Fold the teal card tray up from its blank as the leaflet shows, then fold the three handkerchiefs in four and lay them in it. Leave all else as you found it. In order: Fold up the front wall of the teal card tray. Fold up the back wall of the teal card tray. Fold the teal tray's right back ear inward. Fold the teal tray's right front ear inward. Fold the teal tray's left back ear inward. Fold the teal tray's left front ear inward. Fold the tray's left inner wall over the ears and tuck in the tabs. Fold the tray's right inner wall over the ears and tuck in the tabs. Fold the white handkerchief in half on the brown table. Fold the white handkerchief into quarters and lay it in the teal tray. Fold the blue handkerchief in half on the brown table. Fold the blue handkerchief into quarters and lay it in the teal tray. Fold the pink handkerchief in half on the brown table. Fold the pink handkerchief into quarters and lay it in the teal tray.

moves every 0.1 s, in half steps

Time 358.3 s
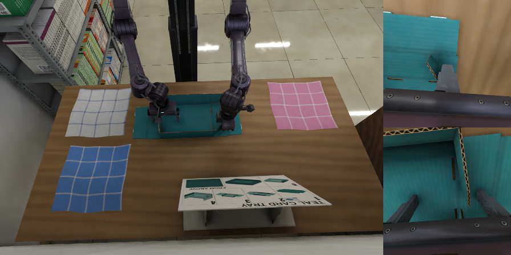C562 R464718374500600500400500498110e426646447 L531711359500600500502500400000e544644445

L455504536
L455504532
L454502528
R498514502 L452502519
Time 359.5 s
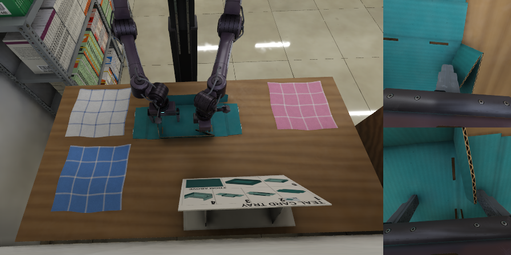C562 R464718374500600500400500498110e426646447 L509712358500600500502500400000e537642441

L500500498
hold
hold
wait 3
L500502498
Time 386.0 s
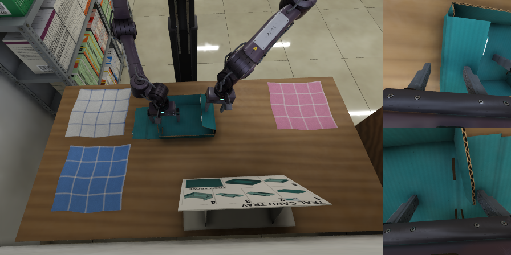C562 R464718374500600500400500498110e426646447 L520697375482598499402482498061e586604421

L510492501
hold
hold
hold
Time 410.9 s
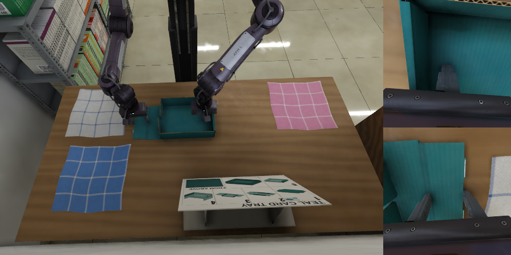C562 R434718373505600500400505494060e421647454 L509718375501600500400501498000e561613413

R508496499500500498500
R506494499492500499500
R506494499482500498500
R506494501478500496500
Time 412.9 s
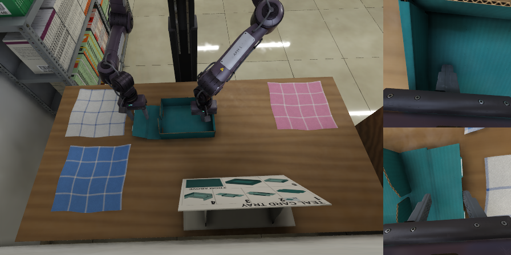C562 R435709373508598483400508500059e419648465 L509718375501600500400501498000e561613413

R504500502e474494482
Re460490476
Re453486474
Re451482472
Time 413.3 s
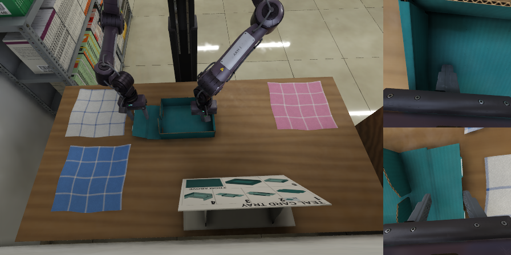C562 R435709373508598484400508500059e411646461 L509718375501600500400501498000e561613413

Re449478471
R504500500e447474469
Re449470469
Re451468468
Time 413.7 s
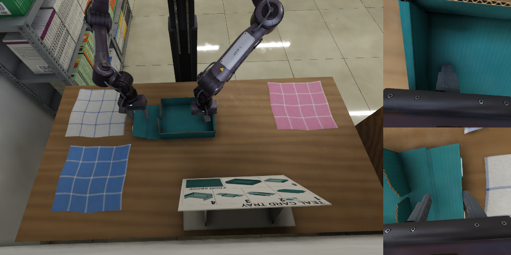C562 R435709373508598484400508500059e399641455 L509718375501600500400501498000e561613413

Re455468468
Re459466466
Re461464466
Re465462465
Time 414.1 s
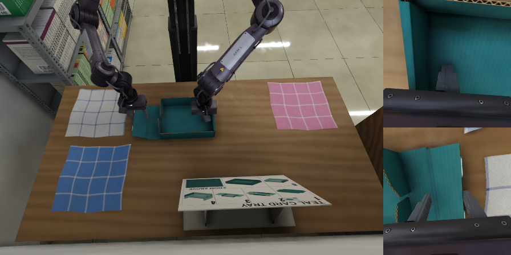C562 R435710373508598484400508500059e389633448 L509718375501600500400501498000e561613413

Re471460467
Re475460466
Re477460464
Re481462466
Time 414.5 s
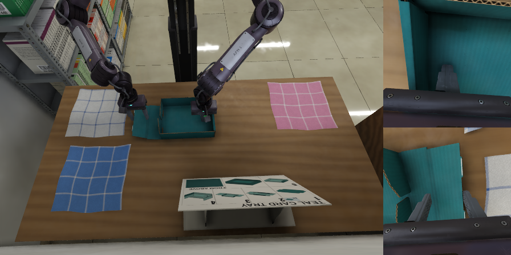C562 R435710373508598484400509500059e383624441 L509718375501600500400501498000e561613413

Re485462467
Re487462467
Re491462467
Re493462467
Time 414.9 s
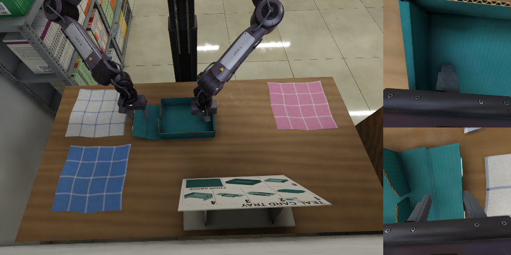C562 R435710373509598484400509500059e379616434 L509718375501600500400501498000e561613413

Re495462466
Re499464468
Re501464470
Re503464470
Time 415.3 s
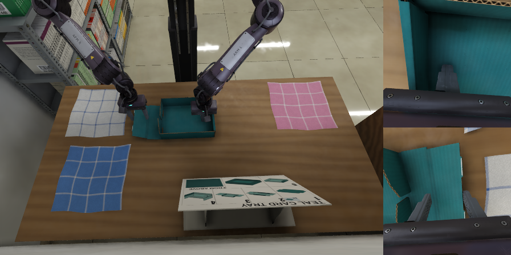C562 R435710373509598484400509500059e378607428 L509718375501600500400501498000e561613413

Re505464469
R508490499504498500500e509470471
R516474498512496497500e512478475
R522464500516496495500e516482474
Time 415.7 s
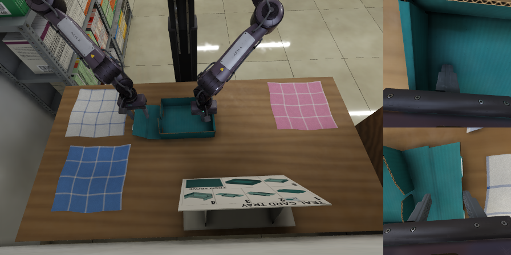C562 R437706373510599490401510499059e379601422 L509718375501600500400501498000e561613413

R528462499518496494500e518492478
R532464499516496497500e520498480
R536464499510498497500e520492478
R540466500e516492482
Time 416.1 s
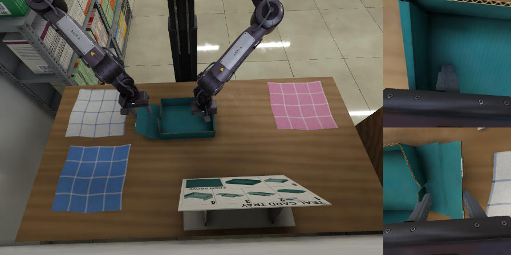C562 R441699374512599500401512498059e383598418 L509718375501600500400501498000e561613413

R542470500502498498500
R544472500
R544474500500500498500
R548476499
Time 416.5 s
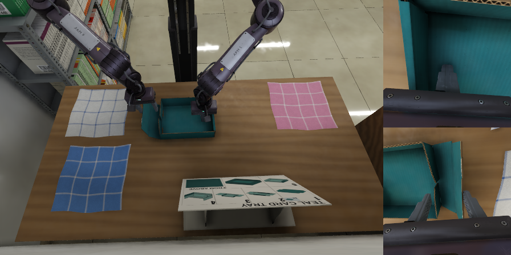C562 R450693374512599501401512498059e386597414 L509718375501600500400501498000e561613413

R550478499e526494477
R552482499e530494477
R552486501e530502481
R552492501e534504481
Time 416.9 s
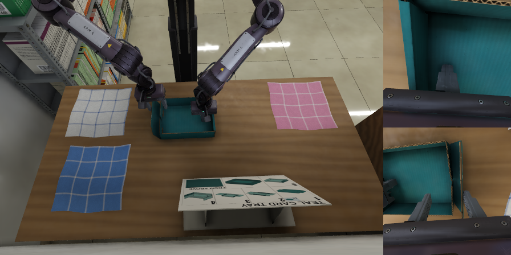C562 R461689374513599501401513498059e392596410 L509718375501600500400501498000e561613413

R554498501
R554502501
R548508501
R536510503
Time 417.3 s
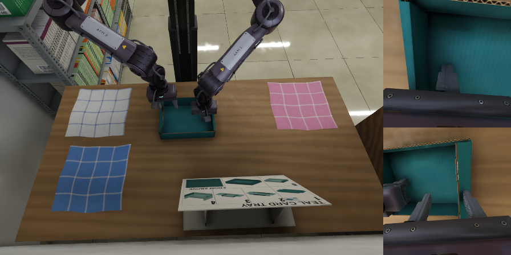C562 R471689374513599501401513498059e400598406 L509718375501600500400501498000e561613413

R518506502
hold
hold
R484498500
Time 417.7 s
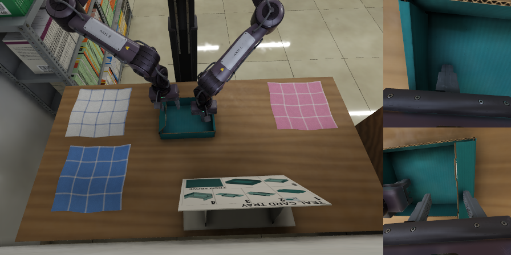C562 R473690374513599501401513498059e402599405 L509718375501600500400501498000e561613413

R464496499
R444498499
R430502499
R426508499
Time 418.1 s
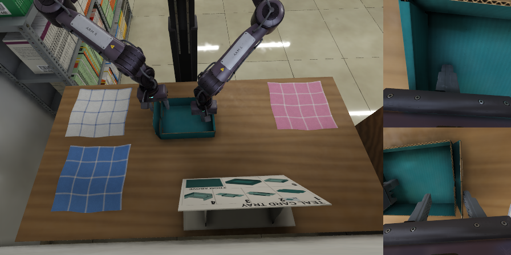C562 R462690374513599500401513498059e393597409 L509718375501600500400501498000e561613413

R428514499
R428516499
R428514499
R428510499
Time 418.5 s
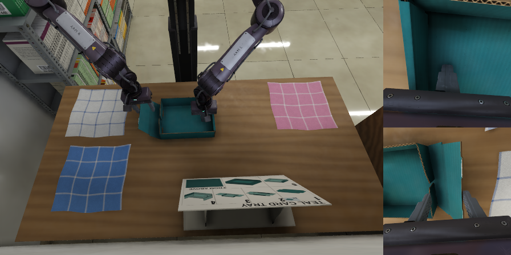C562 R444693374513599501401513498059e384596416 L509718375501600500400501498000e561613413

R428506499
R426504499
R426504499
R433508496
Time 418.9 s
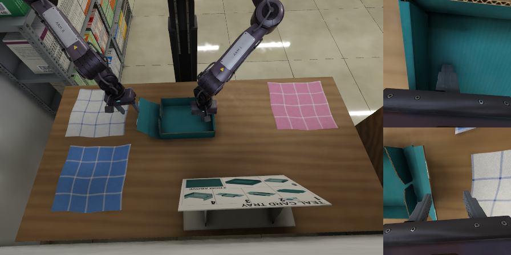C562 R427695373513599501401513498059e376593423 L509718375501600500400501498000e561613413

R445514497
R470522499
R492524501
R502514502
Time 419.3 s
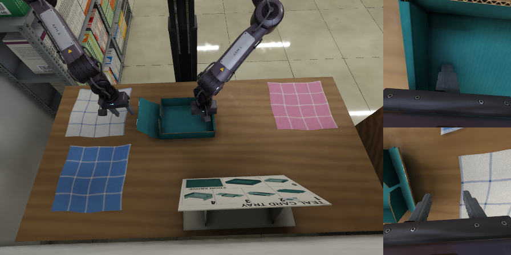C562 R421699373513599501401513498059e374594425 L509718375501600500400501498000e561613413

hold
R502500500
hold
R504500500
R514498501
R526498502500500498500e509500489
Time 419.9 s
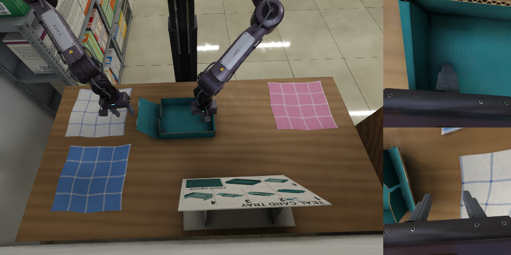C562 R423699373513599501401513498059e375595425 L509718375501600500400501498000e561613413

R538492502e513498485
R546486502
R548480501
R548476501
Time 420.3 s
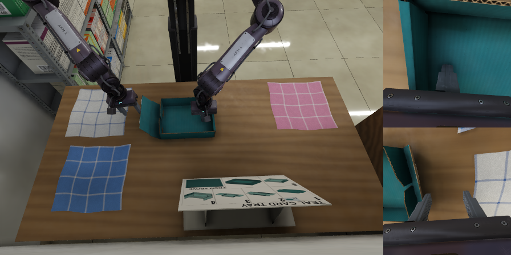C562 R430697373514599500401514498059e377594422 L509718375501600500400501498000e561613413

R548476501500500498500
R550480501
R550488501500500498500
R552494501
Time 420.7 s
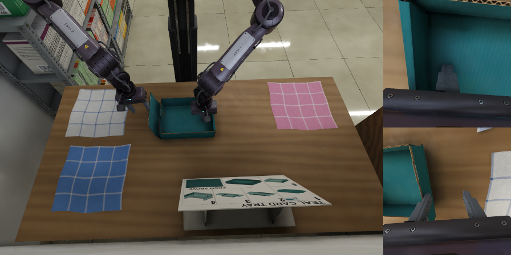C562 R443692373515599500401515498059e381595418 L509718375501600500400501498000e561613413

R553500503502500498500
R553506503502500496500
R550514501
R546522502
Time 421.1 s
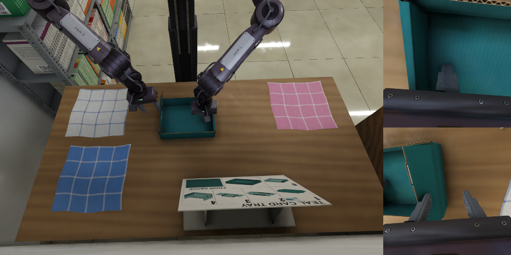C562 R454693374518598501402518498059e387598414 L509718375501600500400501498000e561613413

R540530502
R534538501500500500493
R526540502
R520538500498500500488
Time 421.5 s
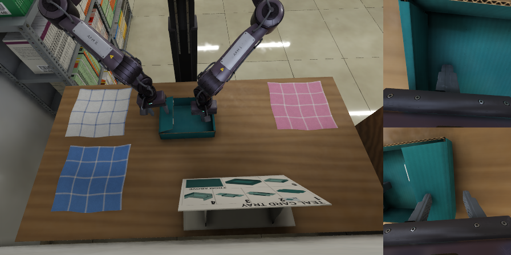C562 R461701374517598501402517498058e393602412 L509718375501600500400501498000e561613413

R514532501498500502500
R502524500500500504500
R500514500
hold
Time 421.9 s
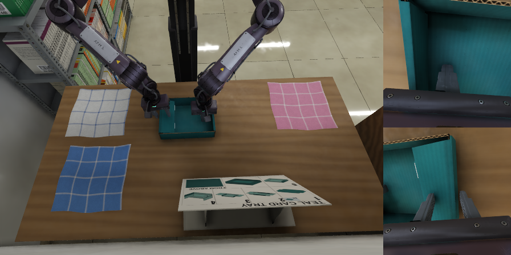C562 R463706374516599500401516498046e397605411 L509718375501600500400501498000e561613413

hold
hold
R500508500501500508496
R500512500499500512500
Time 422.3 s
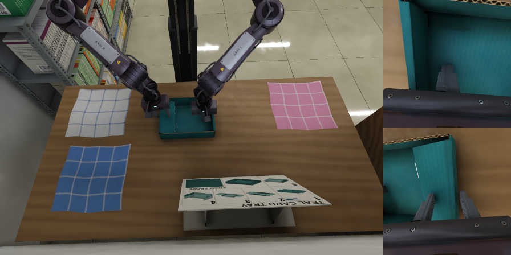C562 R463706374514599501401514498046e398605410 L509718375501600500400501498000e561613413

R500514500499500514495
R496514500500500516500
R492514501500500516495
R490516501499500514500
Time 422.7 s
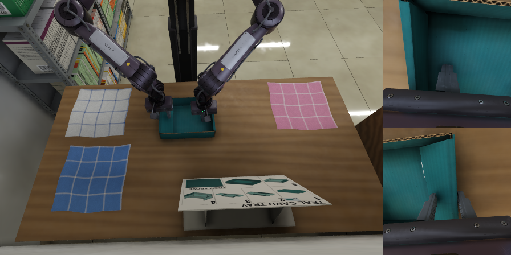C562 R463708374504600500400504498037e404606408 L509718375501600500400501498000e561613413

R490518501501500508495
R492522501500500504500
R494524503500500502497
R494524503
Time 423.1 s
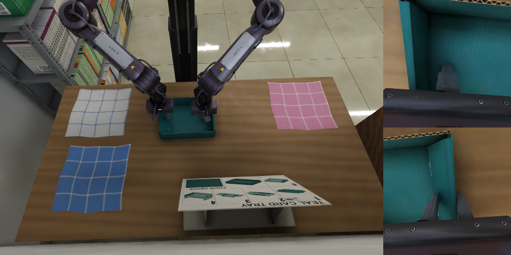C562 R463712374500600500400500498030e407607407 L509718375501600500400501498000e561613413

R496524502
R494520501500500500495
R492514501500500500494
R492512501500500500495
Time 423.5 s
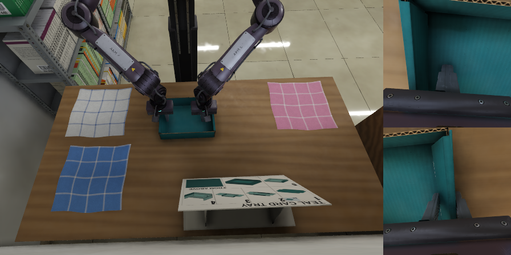C562 R462715374501600500400501498027e407608408 L509718375501600499400501498000e561613413

R490510501
R488510501502500502495
R486508501500500502504
R486508501
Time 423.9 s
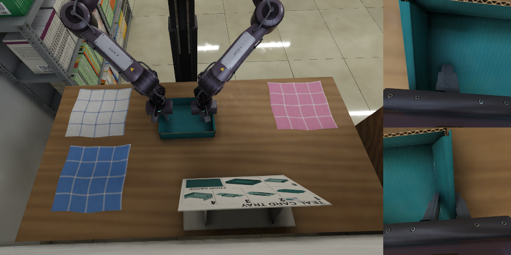C562 R462715374502600500400502498025e406608408 L509718375500600499400500498000e561613413

R486508501500500504504
R484508502
hold
R484508502
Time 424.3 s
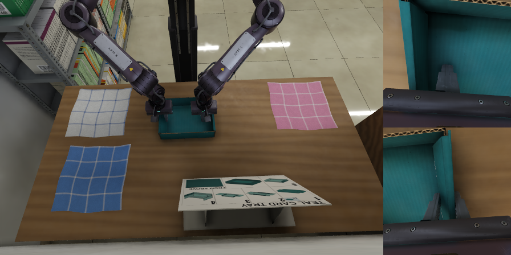C562 R462715374502600500400502498024e406608408 L509718375500600499400500498000e561613413

hold
R484508502501500506504
hold
hold
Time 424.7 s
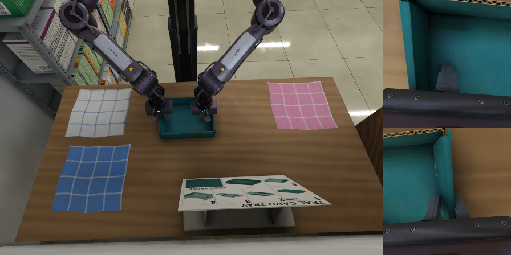C562 R462715374502600500400502498023e405608408 L509718375500600499400500498000e561613413

hold
R486504501500500504500
R488500501500500502500
R490498501502500498504e496492496
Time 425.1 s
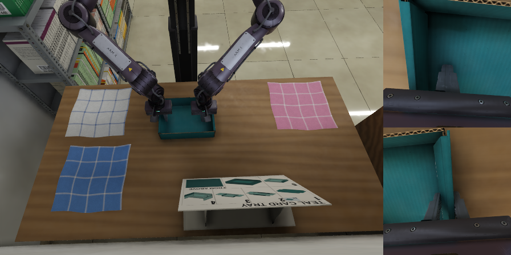C562 R461715374504600500400504498022e405608409 L509718375500600500400500498000e561613413

R490494501502500496500
R490494501500500498504
R492496501500500500500
R492496501500500504504
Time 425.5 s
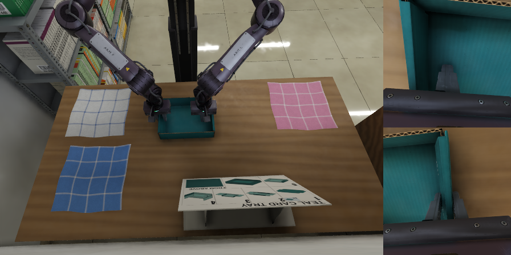C562 R461714374506600500400506498020e403607409 L509718374500600500400500498000e561613413

R492498501501500508500
R492498499501500510504
R492500499501500508500
hold
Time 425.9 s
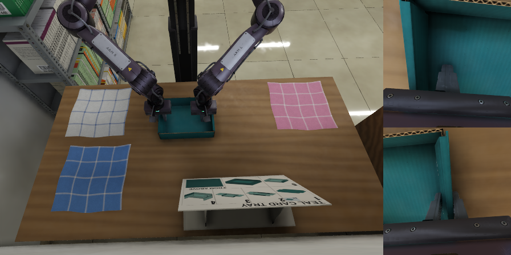C562 R461714374503600500400503498019e405607408 L509718374500600499400500498000e561613413

R492500501499500506500
hold
hold
R492500501501500506504
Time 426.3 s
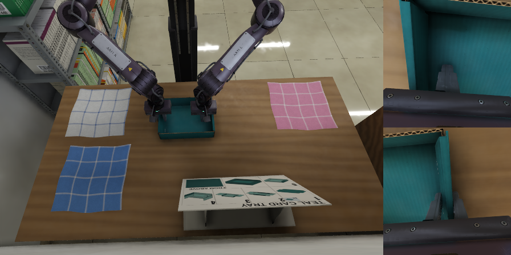C562 R461714374502600500400502498019e405607408 L509718374500600499400500498000e561613413

R492498501500500502500
R492496501500500498500
R494494501500500496504
R494494499499500494504
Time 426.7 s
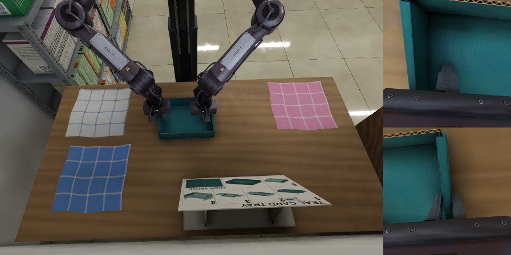C562 R460714374505600500400505498015e403607409 L509718374500600500400500498000e561613413

R494492499500500496504
R496494500500500498504
R496496500500500500504
hold
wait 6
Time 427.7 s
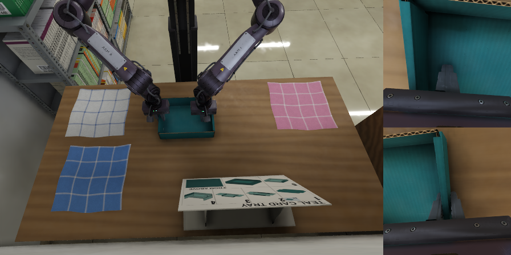C562 R460714374507600500400507498012e401607409 L509718374500600499400500498000e561613413

R496494500500500502500
R498494500501500506500
R498496500501500508504
R498496500501500508500
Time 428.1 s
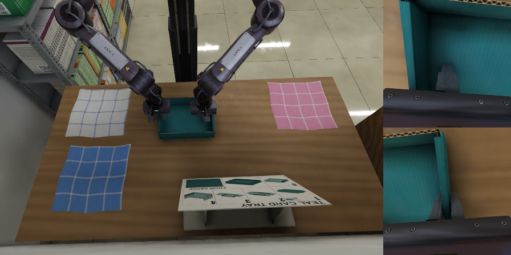C562 R460714374503600500400503498011e403607409 L509718374500600499400500498000e561613413

R498496500499500506500
R498496500499500506504
hold
R500498500500500502504
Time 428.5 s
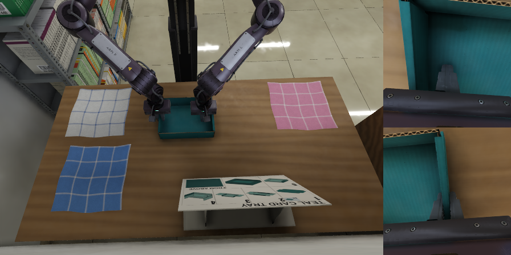C562 R459714374501600500400501498009e405607408 L509718374500600499400500498000e561613413

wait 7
R500498500
hold
R500500500
hold
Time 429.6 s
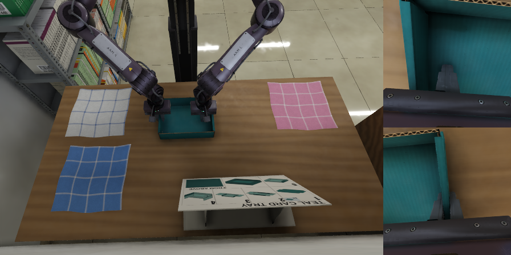C562 R459714374500600500400500498009e405607408 L509718374500600499400500498000e561613413

R500500500
R500502500
R500504500
R500506500
R500508500 L505518506
